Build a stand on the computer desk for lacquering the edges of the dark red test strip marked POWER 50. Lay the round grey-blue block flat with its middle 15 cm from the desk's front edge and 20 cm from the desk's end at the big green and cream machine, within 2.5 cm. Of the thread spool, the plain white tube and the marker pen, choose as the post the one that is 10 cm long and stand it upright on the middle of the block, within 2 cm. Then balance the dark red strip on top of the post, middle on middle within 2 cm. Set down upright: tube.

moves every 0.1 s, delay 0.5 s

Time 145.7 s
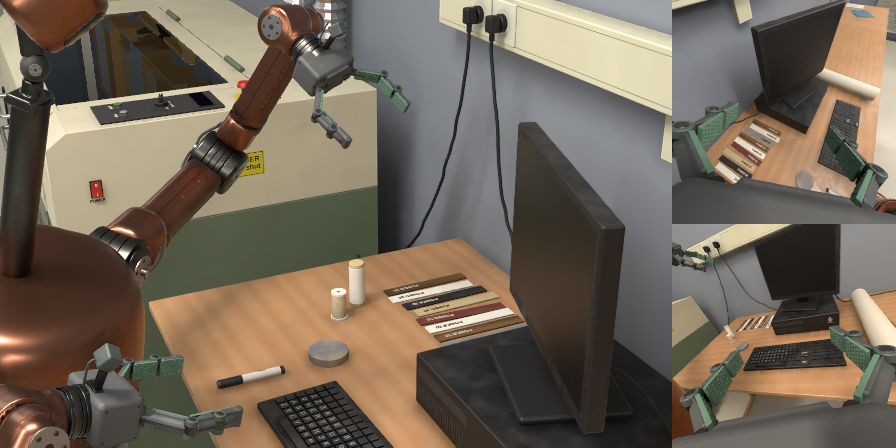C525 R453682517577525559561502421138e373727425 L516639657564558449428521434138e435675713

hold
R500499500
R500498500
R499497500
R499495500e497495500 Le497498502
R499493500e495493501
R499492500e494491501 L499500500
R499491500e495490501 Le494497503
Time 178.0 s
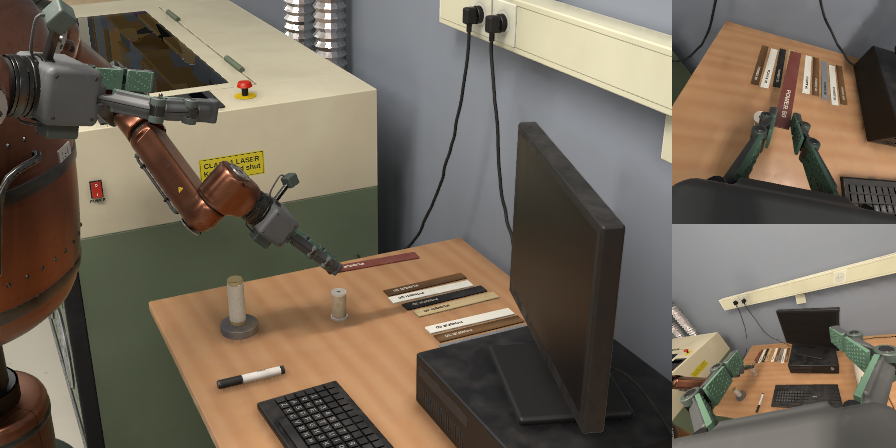C525 R453582517577525559561502421138e355621431 L486711671567570523532500405026e383636716

L425500495501499500500
L425501494
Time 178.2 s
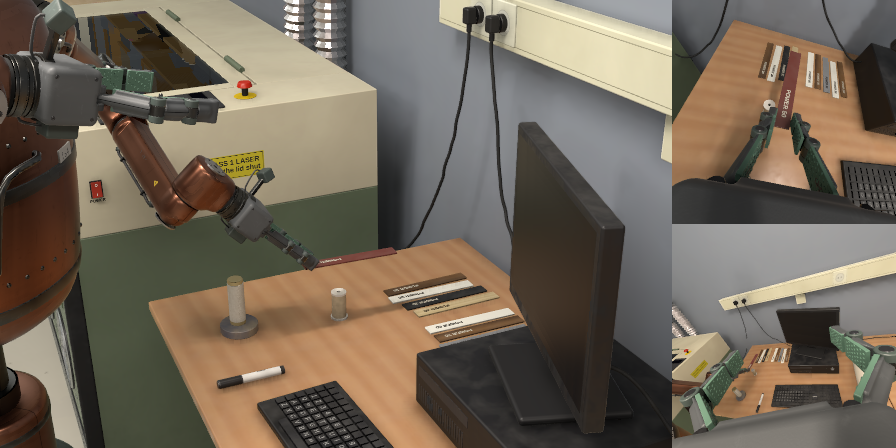C525 R453582517577525559561502421138e355621431 L474708670567570523533500406026e376633718

L427502494500499500500
L430504495
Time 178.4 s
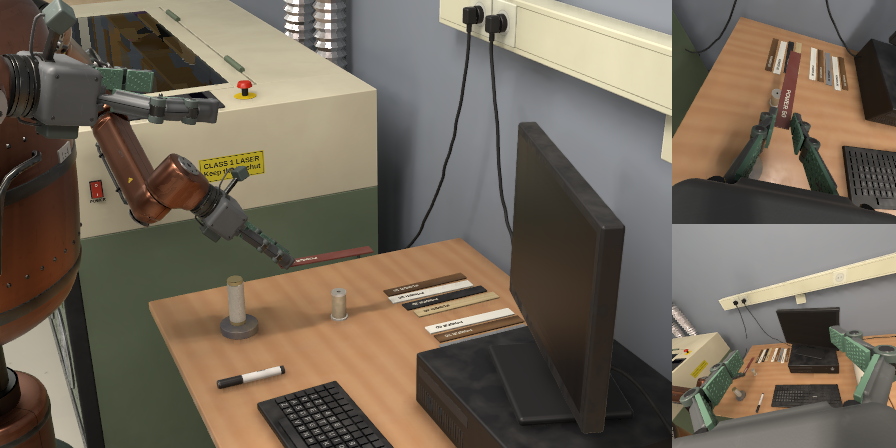C525 R453582517577525559561502421138e355621431 L462707669567570523533500406026e368631719

L444510496500499500500
L463517497
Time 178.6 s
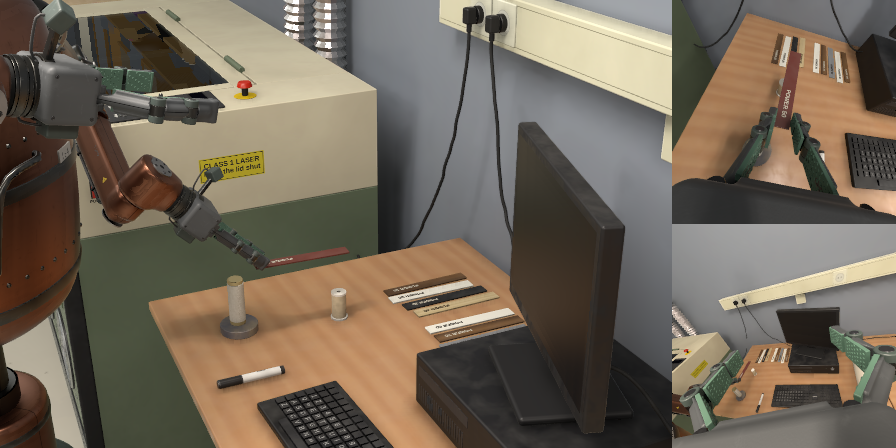C525 R453582517577525559561502421138e355621431 L450707668567570524533500406026e359629720

L481518498
hold
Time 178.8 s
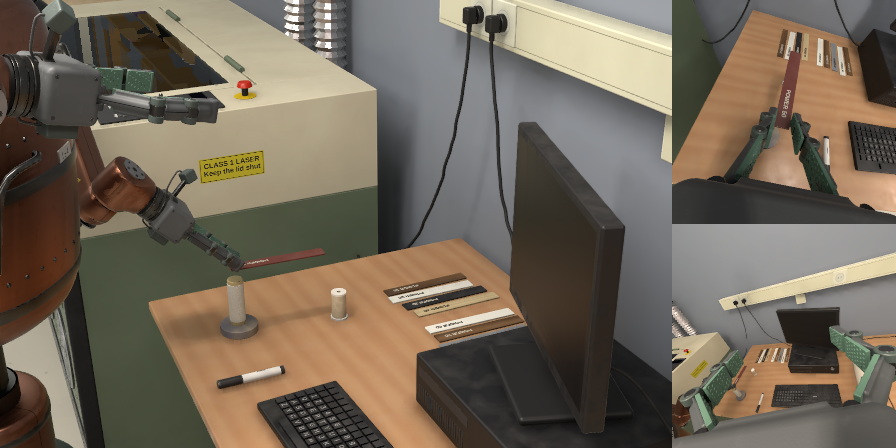C525 R453582517577525559561502421138e355621431 L438708667567570524534500406026e351626719

hold
hold
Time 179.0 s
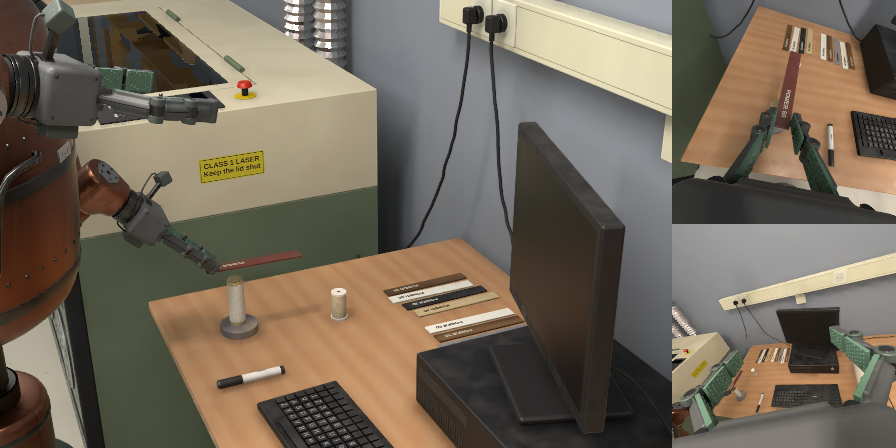C525 R453582517577525559561502421138e355621431 L428709666567570525534500406026e344624718

hold
hold
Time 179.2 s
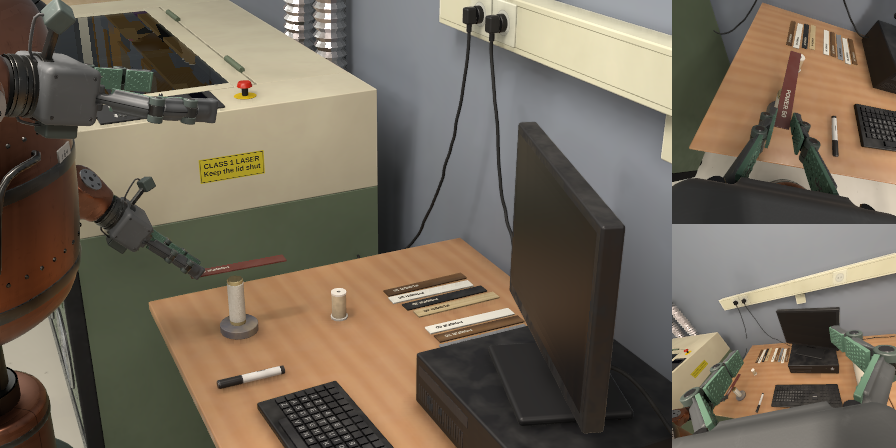C525 R453582517577525559561502421138e355621431 L424712666567570525535500406026e341625716

L500503501
L500507501
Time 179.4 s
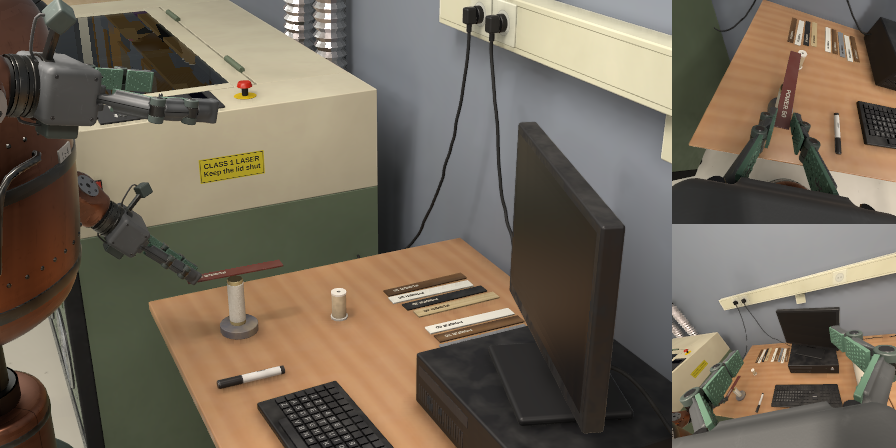C525 R453582517577525559561502421138e355621431 L423713666567570525535500406026e340626716

L500510501
L500510500
L500508500
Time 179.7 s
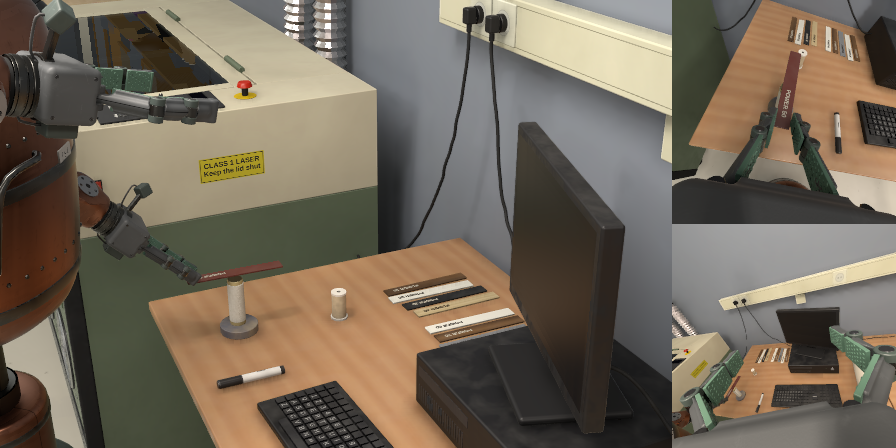C525 R453582517577525559561502421138e355621431 L423713666567570525535500406026e340626716

hold
hold
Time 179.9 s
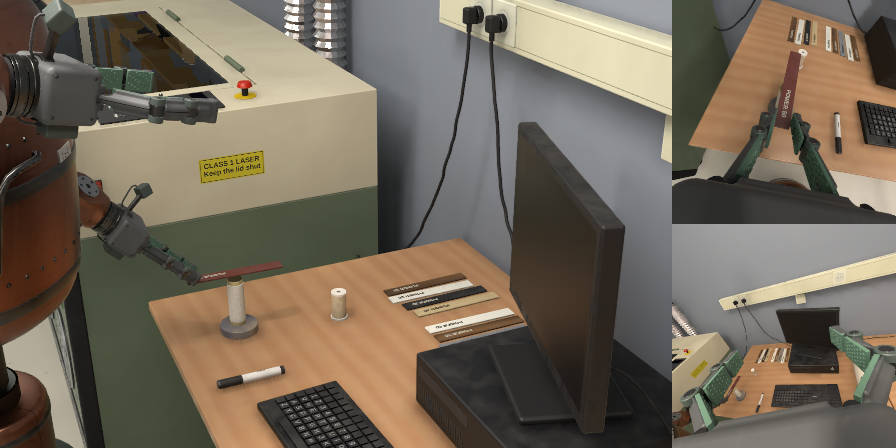C525 R453582517577525559561502421138e355621431 L423714666567570525535500406026e340626716

hold
hold
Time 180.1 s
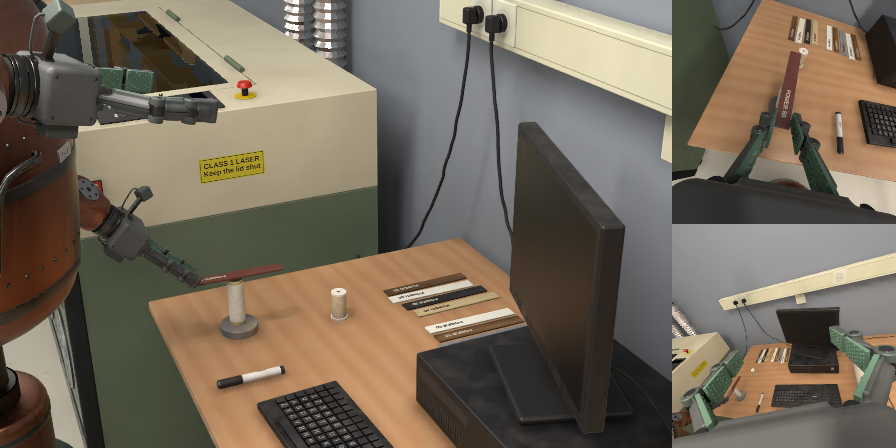C525 R453582517577525559561502421138e355621431 L423716666567570525535500406026e341627715

L500500500500500500536
hold
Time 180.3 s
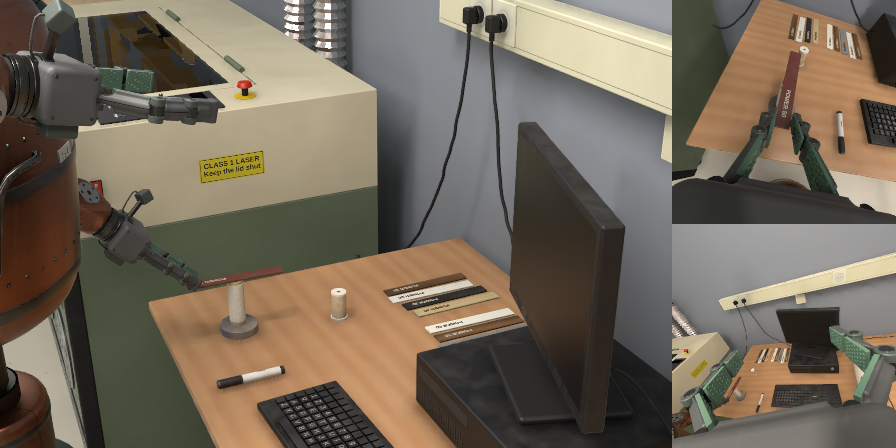C525 R453582517577525559561502421138e355621431 L423717666567570525535500406026e340627715

hold
hold
hold
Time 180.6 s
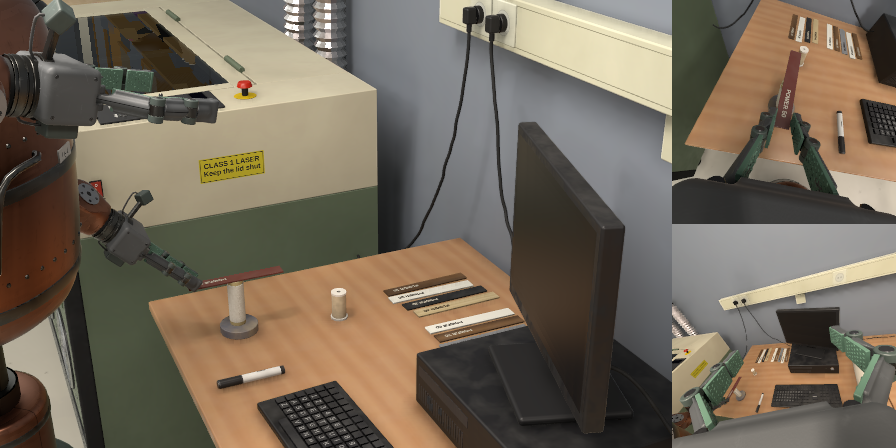C525 R453582517577525559561502421138e355621431 L423717666567570525535500406026e340627715

hold
hold
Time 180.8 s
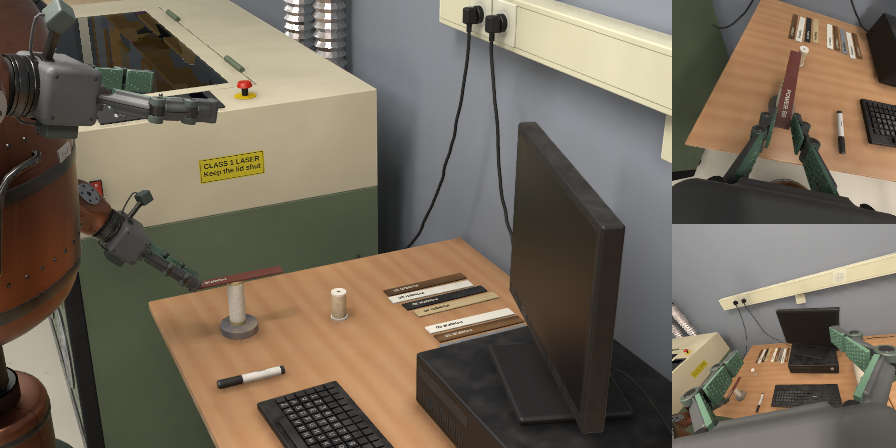C525 R453582517577525559561502421138e355621431 L423717666567570525535500406030e340627715

hold
L499499500
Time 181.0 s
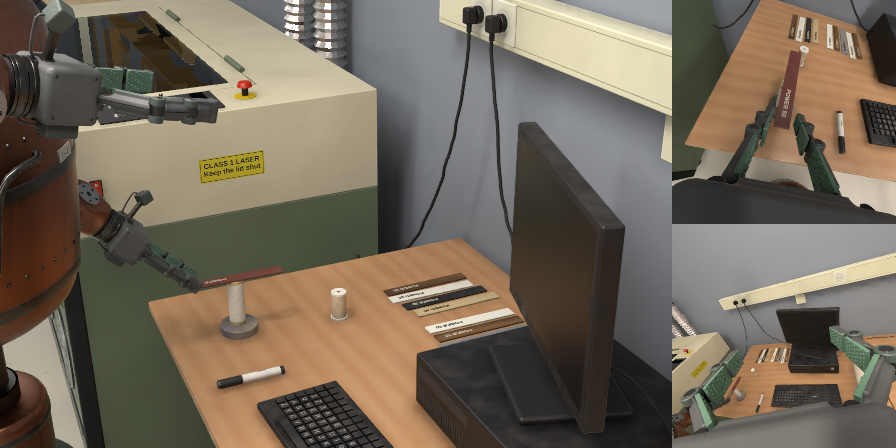C525 R453582517577525559561502421138e355621431 L423717666567570525535500406046e340627715

L497494499
L494487498
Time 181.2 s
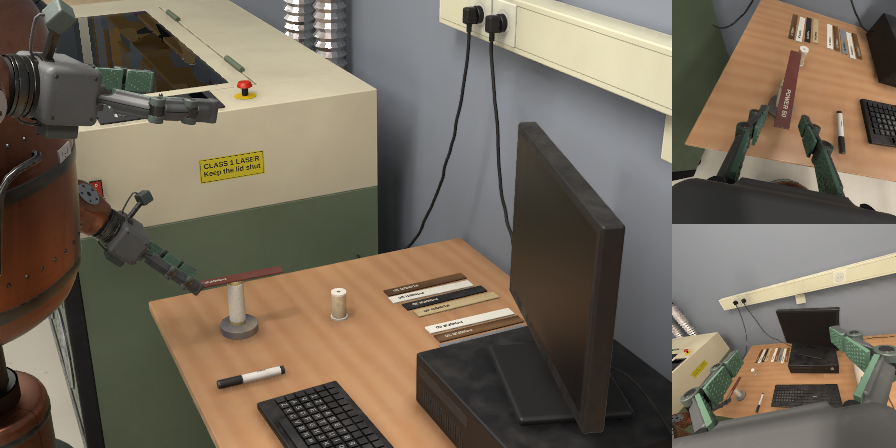C525 R453582517577525559561502421138e355621431 L423717666567570525535500406062e340627715

L489480496
L483475494
L476470492
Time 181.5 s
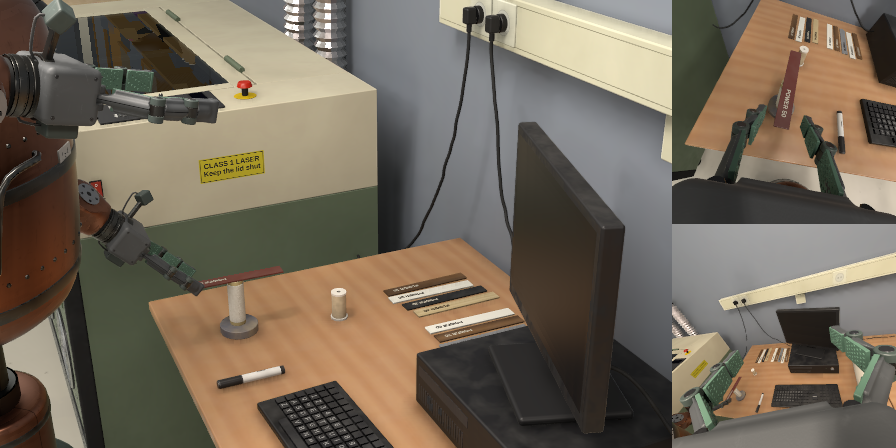C525 R453582517577525559561502421138e355621431 L423717666567570525535500406062e340627715

L472468490
L473471491
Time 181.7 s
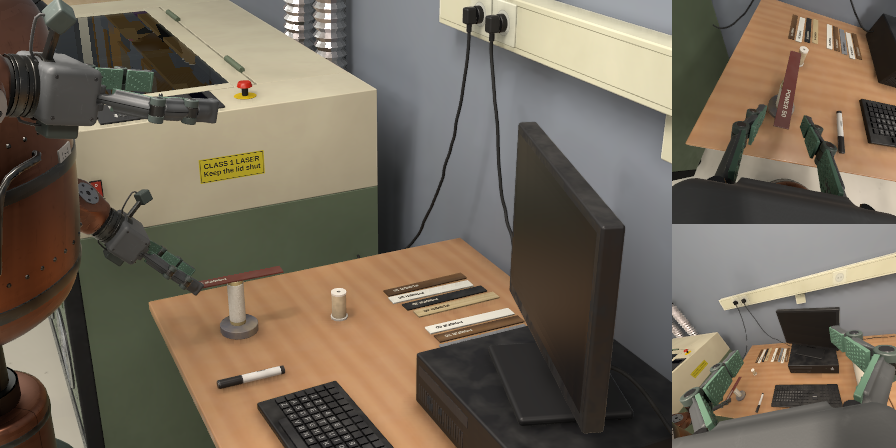C525 R453582517577525559561502421138e355621431 L422715666567570525535500406062e340627715

L479477493
L487486495
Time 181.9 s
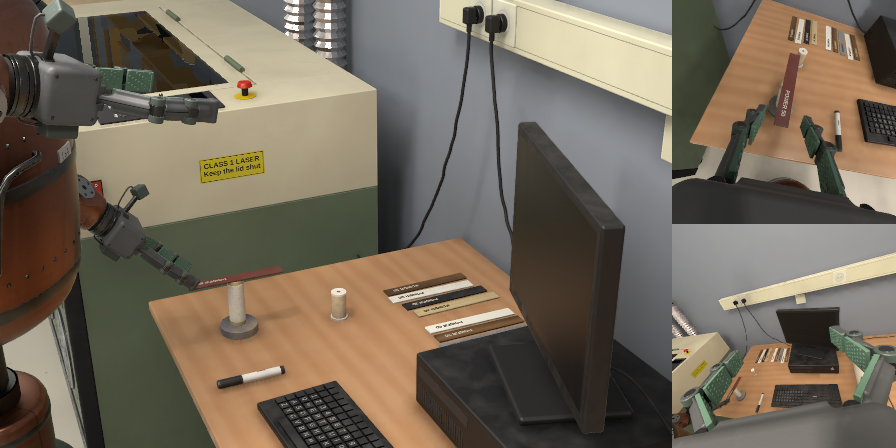C525 R453582517577525559561502421138e355621431 L420712665567570525535500406062e338624716

hold
hold
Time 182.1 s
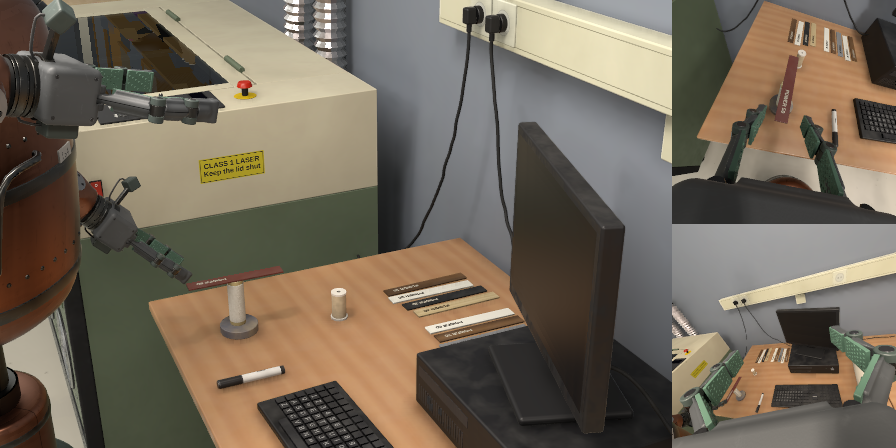C525 R453582517577525559561502421138e355621431 L416706663567570525535500406062e335621716

hold
hold
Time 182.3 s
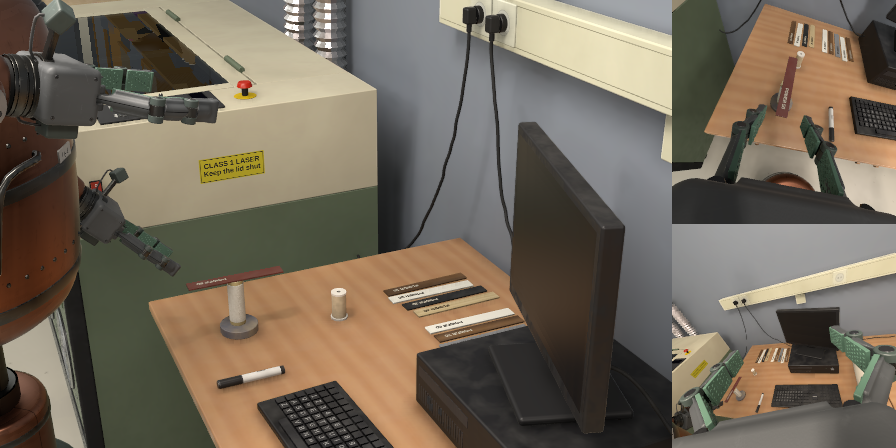C525 R453582517577525559561502421138e355621431 L412702662567570525535500406062e333618716

hold
hold
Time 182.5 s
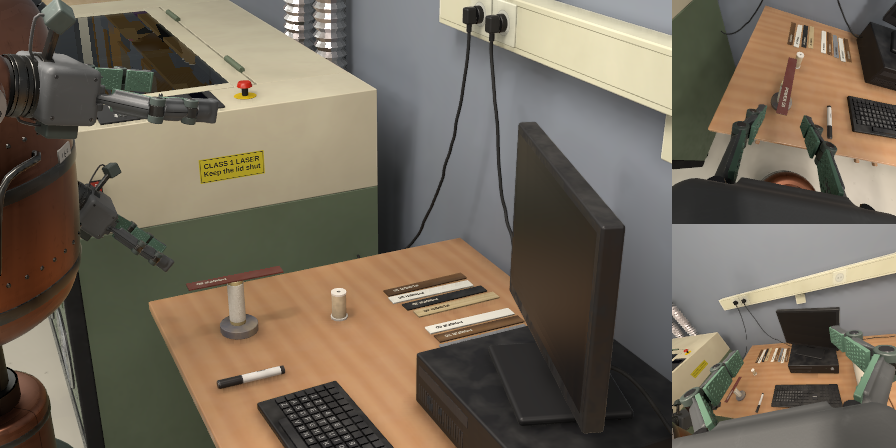C525 R453582517577525559561502421138e355621431 L410701661567570525535500406062e331617716

hold
hold
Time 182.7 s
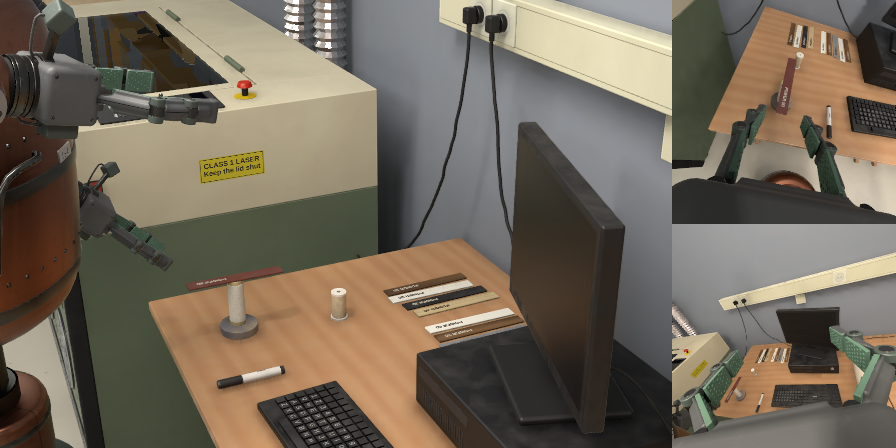C525 R453582517577525559561502421138e355621431 L410700661567570525535500406062e331617716

hold
hold
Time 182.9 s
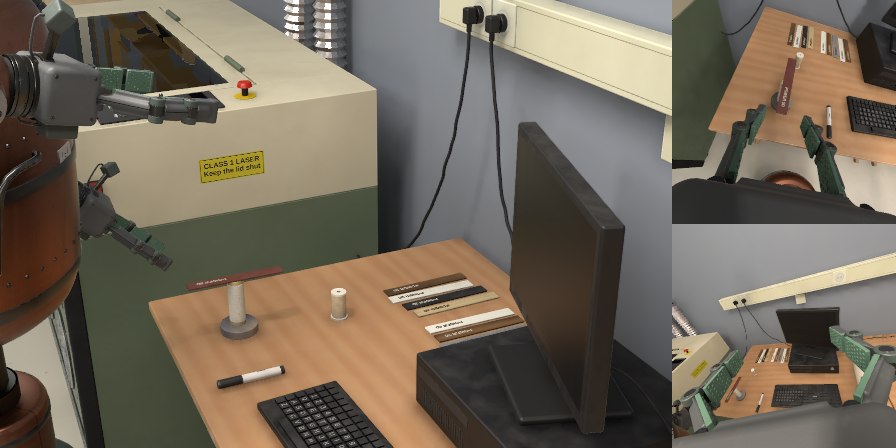C525 R453582517577525559561502421138e355621431 L410701661567570525535500406062e331617716

hold
hold
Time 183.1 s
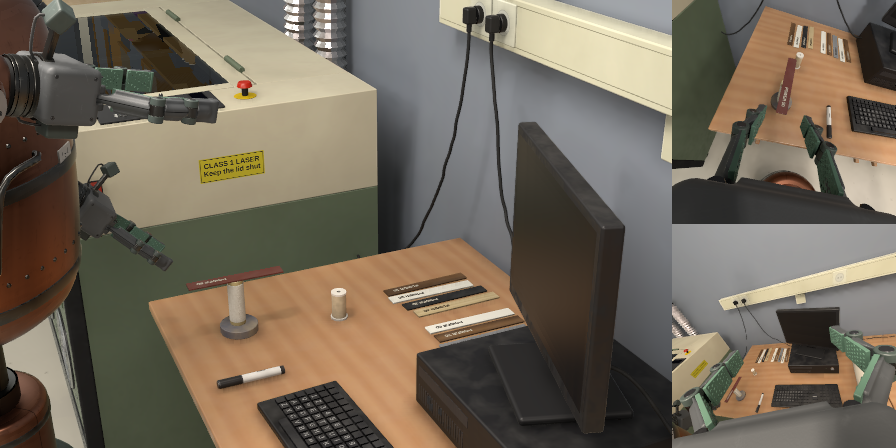C525 R453582517577525559561502421138e355621431 L410701661567570525535500406062e331617716

hold
hold
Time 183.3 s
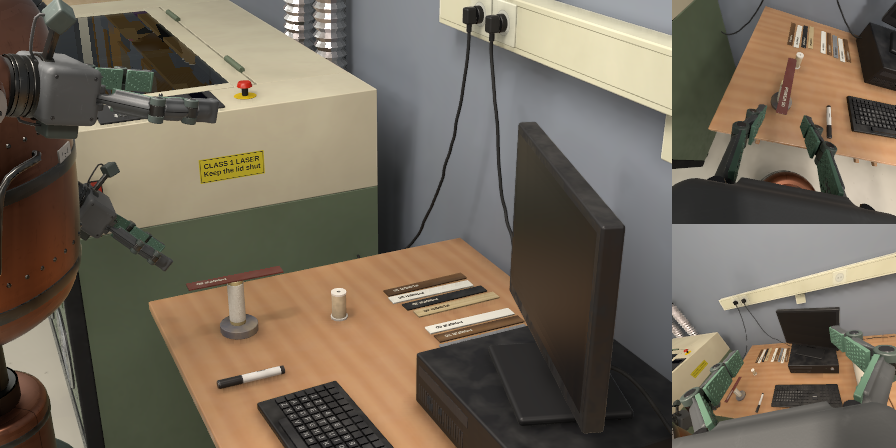C525 R453582517577525559561502421138e355621431 L410701661567570525535500406062e331617716

done
